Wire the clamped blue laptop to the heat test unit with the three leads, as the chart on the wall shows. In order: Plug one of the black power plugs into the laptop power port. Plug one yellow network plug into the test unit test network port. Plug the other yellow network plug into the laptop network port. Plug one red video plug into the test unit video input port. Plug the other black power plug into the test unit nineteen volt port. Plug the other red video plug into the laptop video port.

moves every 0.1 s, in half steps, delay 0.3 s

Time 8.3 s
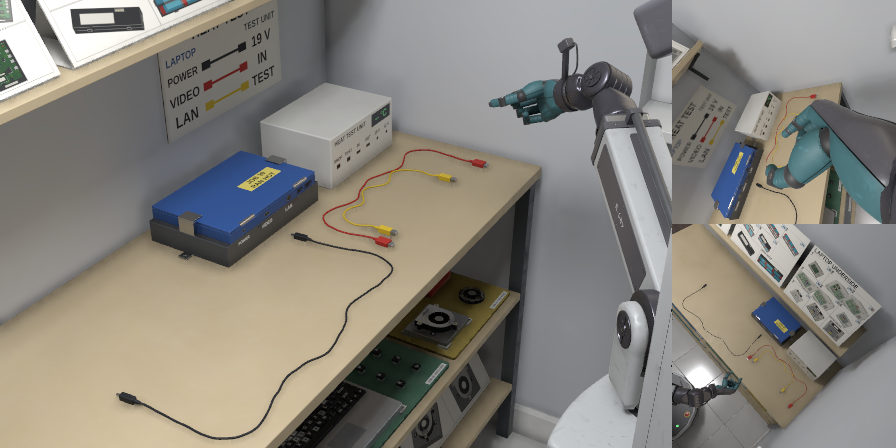C530 R572684678406531516527538589025t515516622i515577623m507536587r491532578l481532571e616671621

R393534454483492485500t500500499
R394534452486492485500t500501500i500497500
R396534449488494486500i499500500
R399534446488496486500
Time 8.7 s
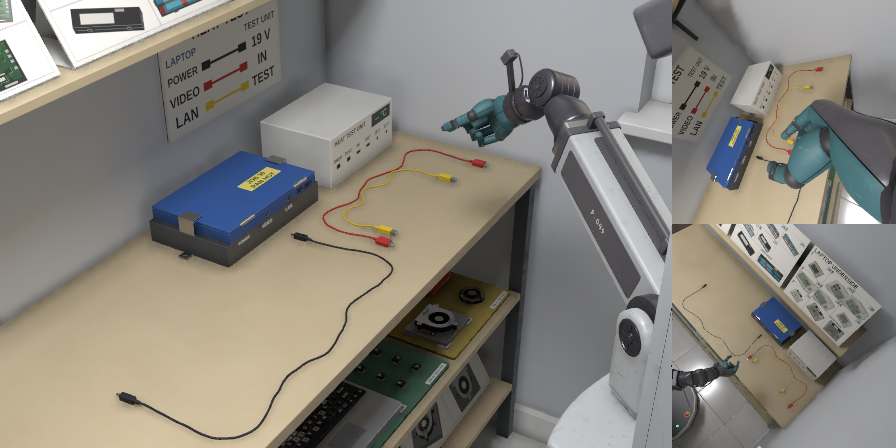C530 R549692668409541505526547585021t515519622i515574623m507536587r491532578l481532571e598671618

R399534441489496485500t500501500i500501500
R400534440492496484500
R400532440495496484500
R404532438495496484500
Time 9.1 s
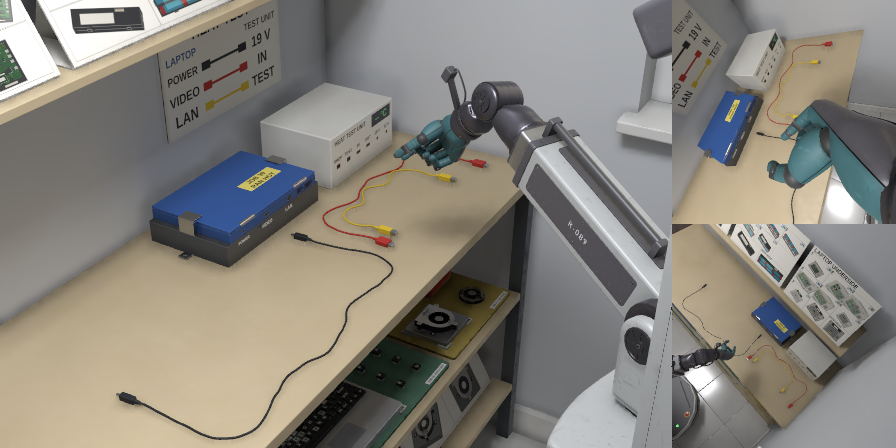C530 R526700655414551498528551581019t515521622i515574623m507536587r491532578l481532571e577671613

R405532433496498485500
R406532432497498483500
R406532429500500483500
R407532427502500484500
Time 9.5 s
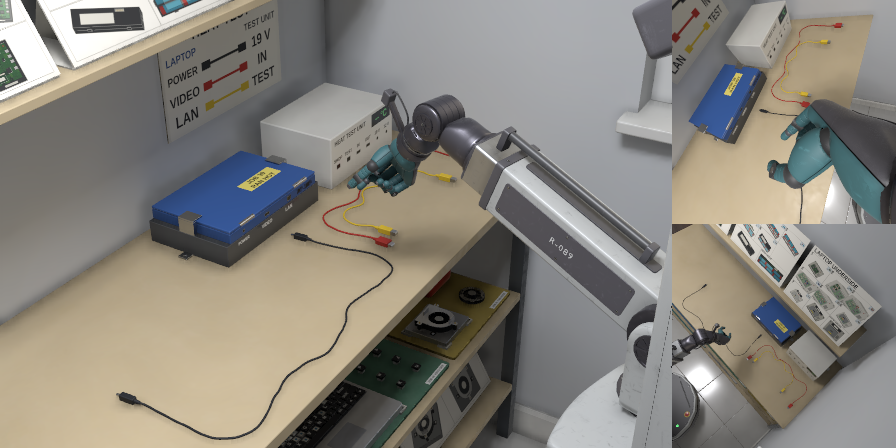C530 R505707641421561494533551580019t515521622i515574623m507536587r491532578l481532571e556673604

R409530424505500486500
R411530422507502488500
R413530422507502488500
R412528421509502487500
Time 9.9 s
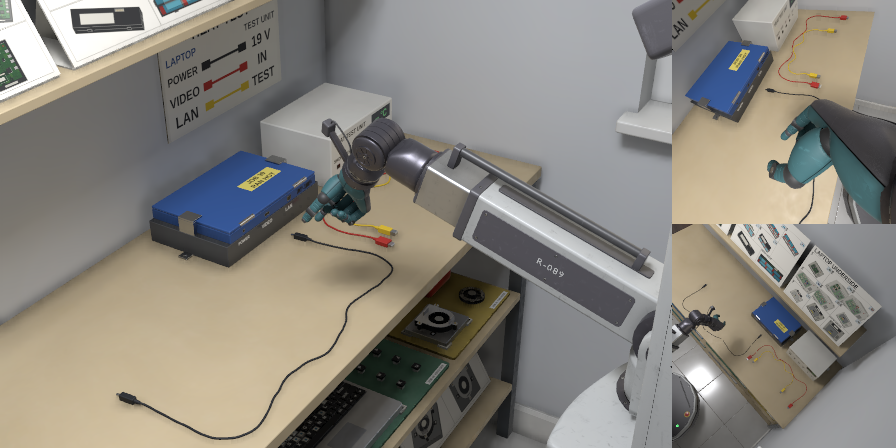C530 R484715625429570495539545580019t515521622i515574623m507536587r491532578l481532571e534675592

R416528419513504489500
R417528417513504492500
R417530414515504493500
R417528414516504495500
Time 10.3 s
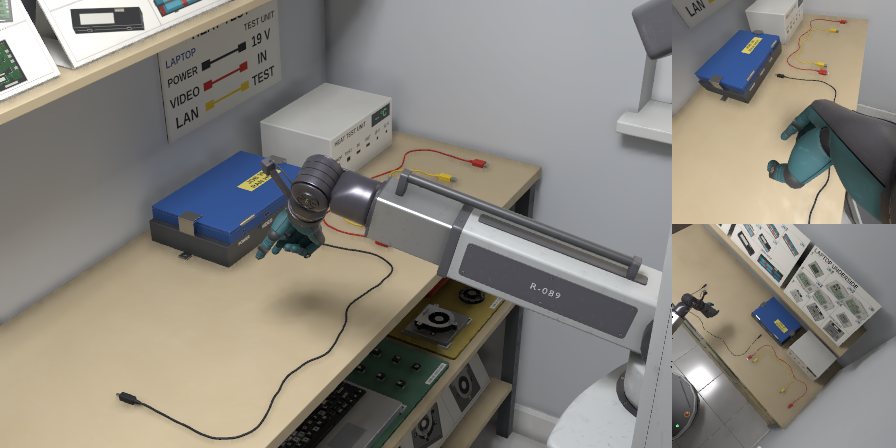C530 R465722607437577502545535582019t515521622i515574623m507536587r491532578l481532571e513680576

R418530413518504496500
R419530411520504497500
R422536413520504500500
R424546417519504501500
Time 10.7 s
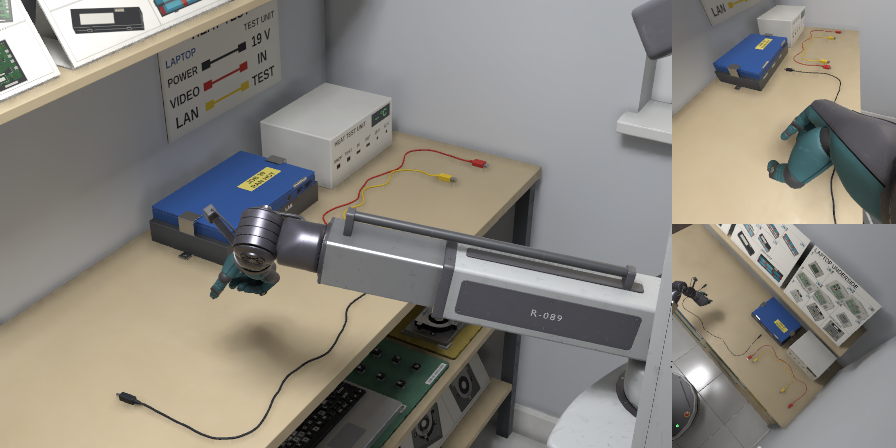C530 R447728589441579514549522584019t515521622i515574623m507536587r491532578l481532571e492686555

R429556424520502503500
R436562431519502504500
R446562441515502503500
R460552456512502504500
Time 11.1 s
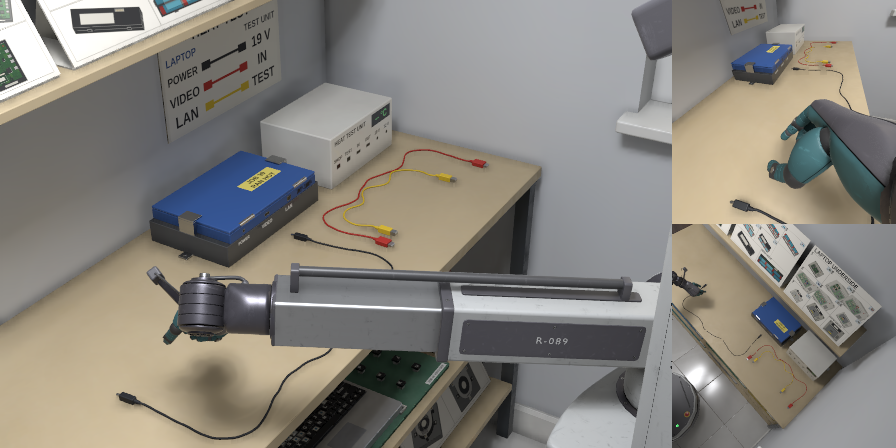C530 R430737570442577528552509585019t515521622i515574623m507536587r491532578l481532571e474698534

R477534473
R491514491502500501500
hold
hold
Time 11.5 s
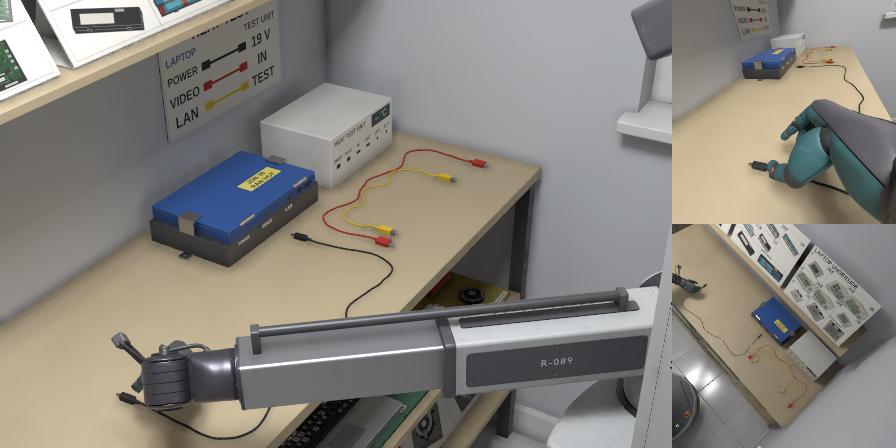C530 R419749558441571538554500584019t515521622i515574623m507536587r491532578l481532571e462713518

hold
hold
R501498506
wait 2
R496502505
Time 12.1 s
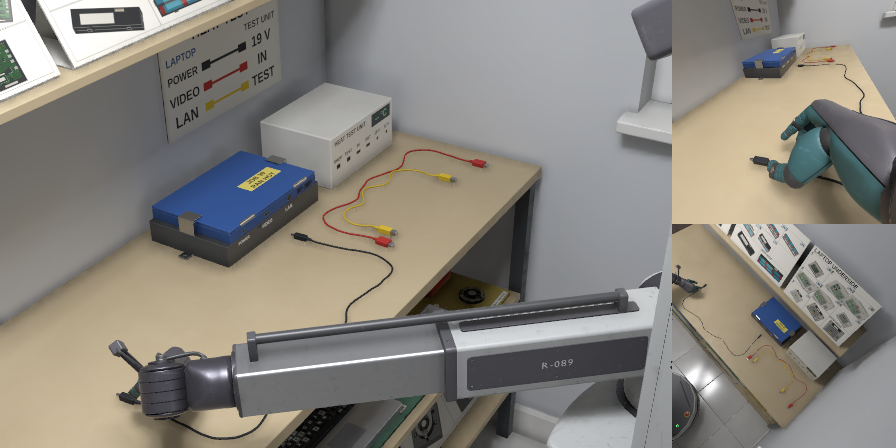C530 R419750558441571538554500584019t515521622i515574623m507536587r491532578l481532571e461715516

R479514512500496500500
R463526520500492500500
R460528520500490500500
R467524518500492500500
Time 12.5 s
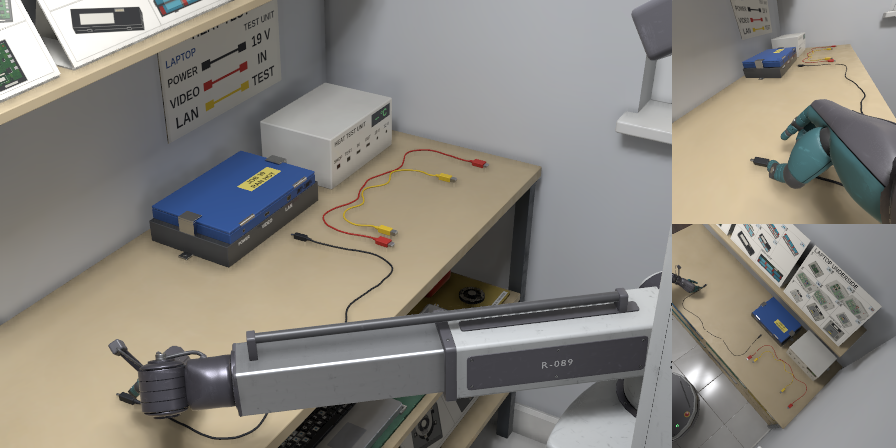C530 R418751558440571538553500585019t515521622i515574623m507536587r491532578l481532571e461715517

R482514511
R494504505
hold
hold
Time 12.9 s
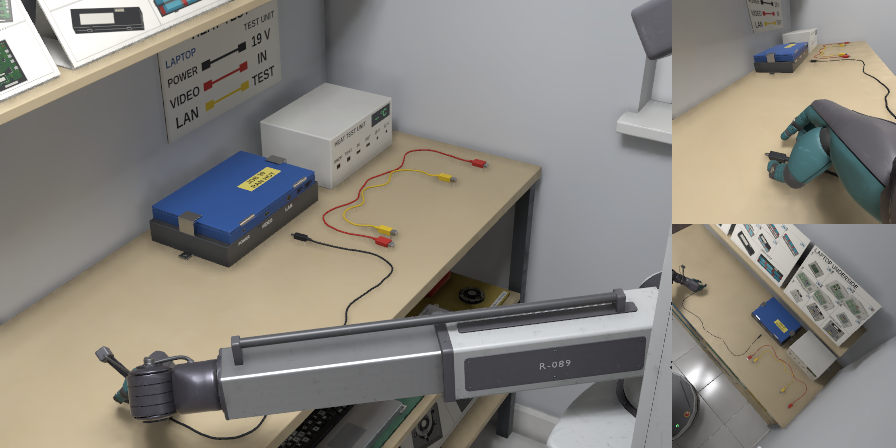C530 R410756562439571534548499588019t515521622i515574623m507536587r491532578l481532571e455720521

R502502501
R500506500
R499510502
R500512503
R500512503
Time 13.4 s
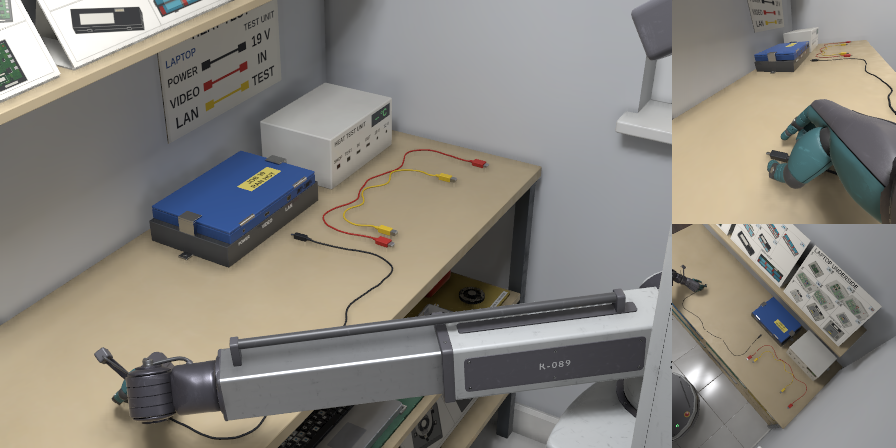C530 R410757562438571534548500588019t515521622i515574623m507536587r491532578l481532571e455721521

R500510503
R500510503
R502512501
R502512501
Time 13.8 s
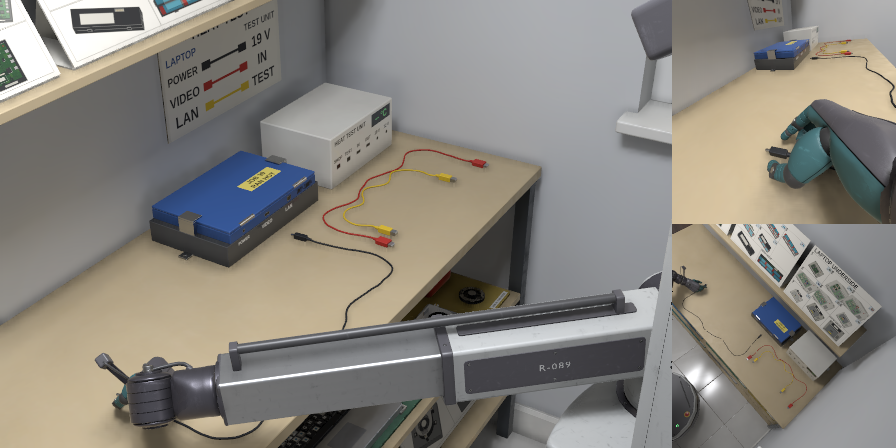C530 R410759562438571534548500588019t515521622i515574623m507536587r491532578l481532571e455723521

R500510503
R500510503
R500510503
R499498502t498500500
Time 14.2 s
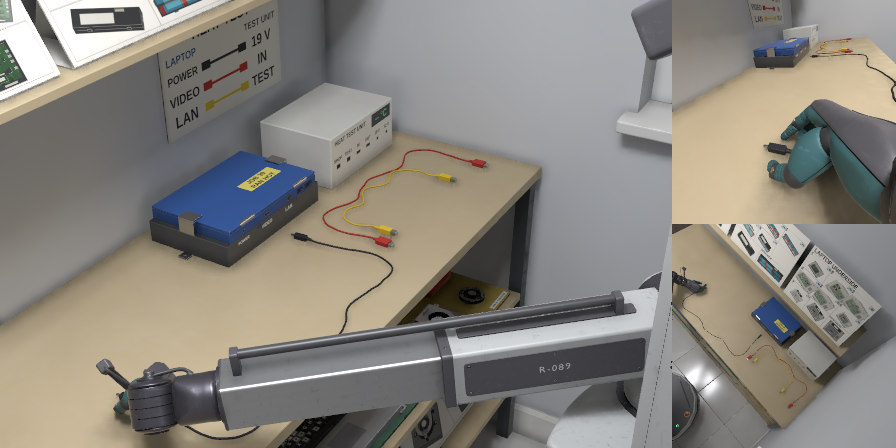C530 R410762562438571534548499588019t515521622i515574623m507536587r491532578l481532571e455725521

R498496503
Rt497500500
hold
hold
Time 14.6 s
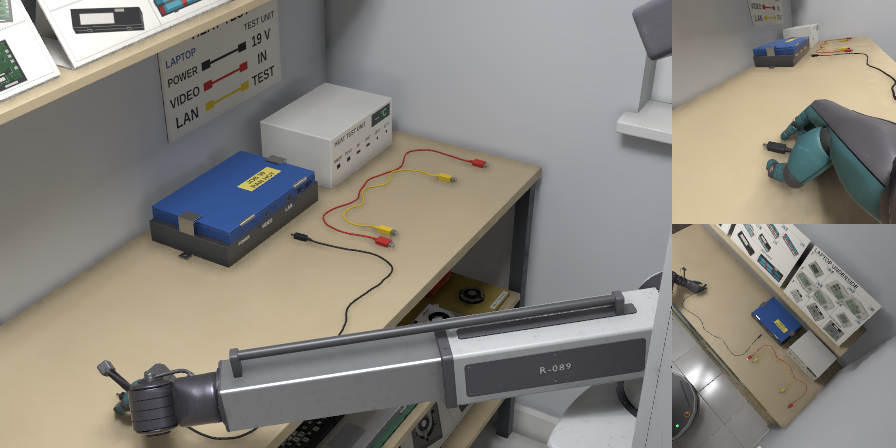C530 R410762562438571534548500588018t516522622i515574623m507536587r491532578l481532571e455726521

hold
R501500506t499503500i500494500
R501502508t499507500i500491499
R501502508t500510500
Rt499510500i500496500
Rt499504500i500500501
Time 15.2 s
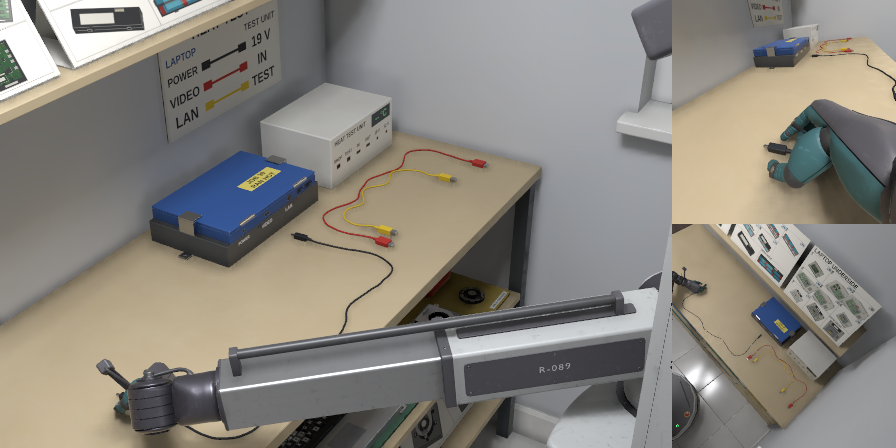C530 R410762562438571534548500588015t515523622i515570623m507536587r491532578l481532571e455726521

Rt498504500i500499500
Ri500497500
Rt499504498i501496499
Rt500514495i502486497m500499496r500499496l501500497
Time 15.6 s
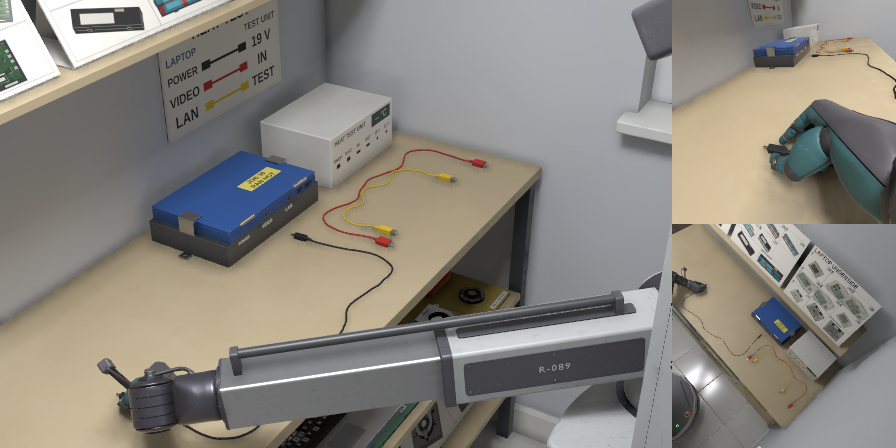C530 R410762563438571534548500588004t517532622i515565623m507536587r491532578l481532571e455726522

Rt502524489i504476492m500498496l502499496
Rt503528485i505471487m500498496r500499496
Rt502520490i504479492m500498496r500499496l502500496
R500496503t501513495i502487496m500498496r500499496l502500496
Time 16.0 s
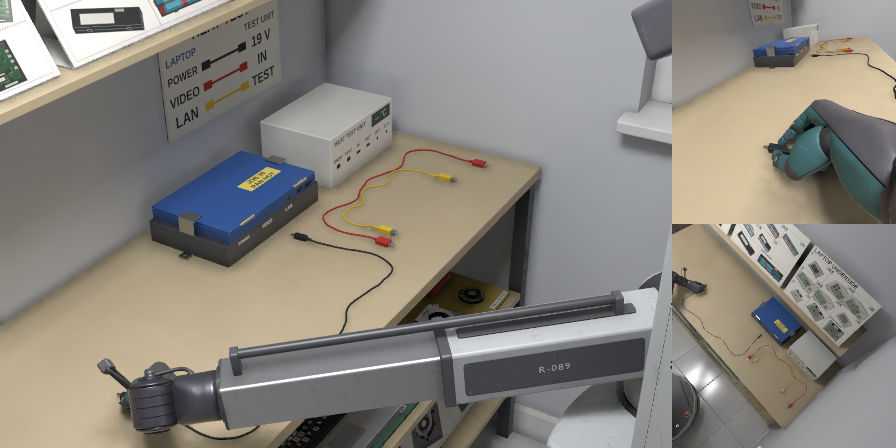C530 R410762563438571534548500588000t516537621i516559622m507536585r491531576l481532569e455726522

R502478504m500499496r500499496l502500496
R504458508m500499496r500499496l501500496
R510440517m500499496r500499496l501500496
R516430532m500499496r500499496l500500496
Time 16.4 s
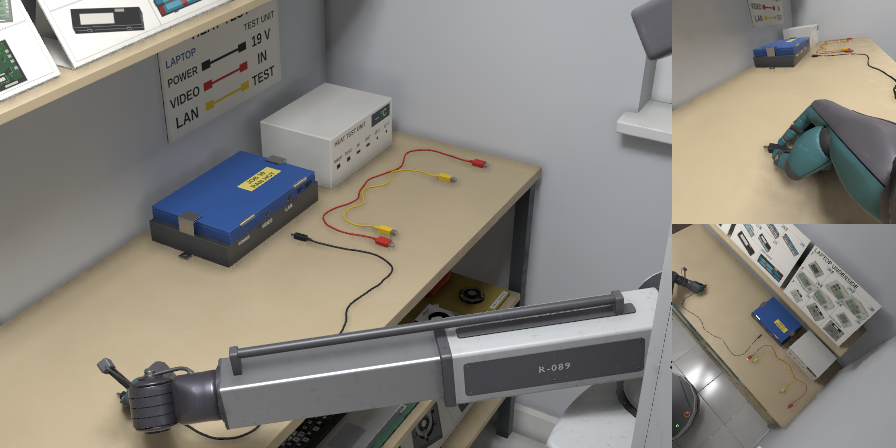C530 R410762563438571534548500588000t516538621i516560622m507533580r491530572l483531564e455726522

R529434556499502502500m500499496r500500496l500500497
R540450574m500500496r500500496
R548468587500502500500
R552482592m500500497r500500497l501500500
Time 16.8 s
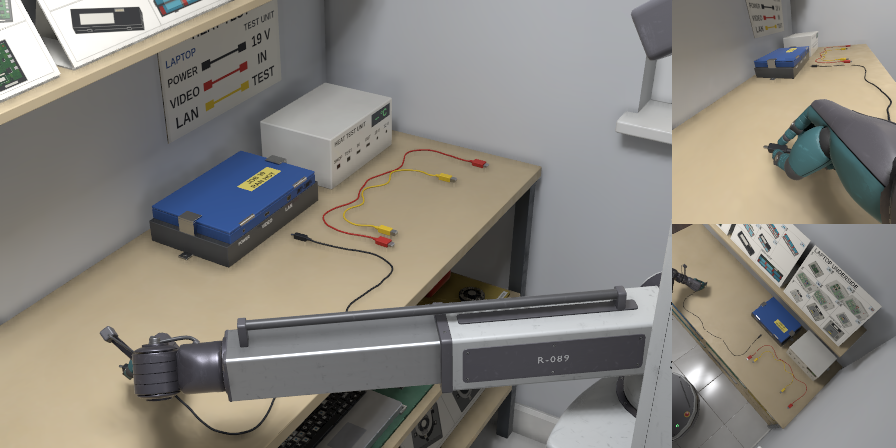C530 R413749568438571534548500588000t516538621i516560622m507532575r492529568l483531558e457715525

R553494593502502501500
R556500593
R556500593500502500500
R555500595
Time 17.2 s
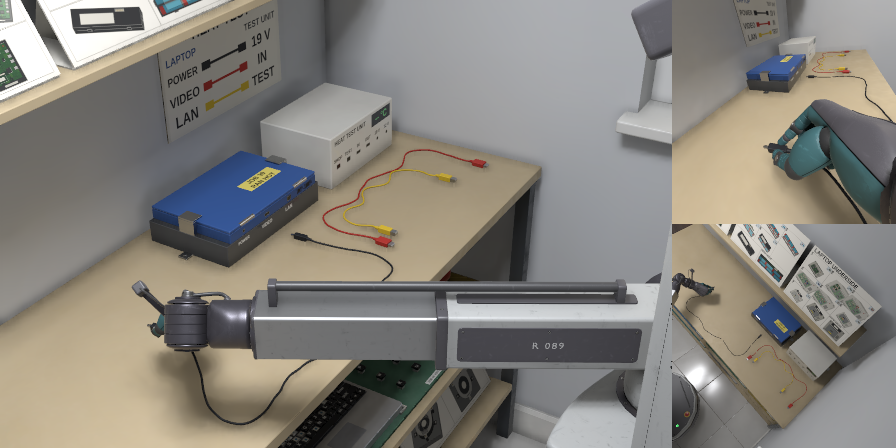C530 R423742586439571534549500587000t516538621i516560622m507532571r492529565l483531557e466709540

R553500591500502500500t502515494i502484495m500501499
R556500593500504500500t502513495i502486496
R554500592t502515494i502484495
R555500595t502513495i502486496
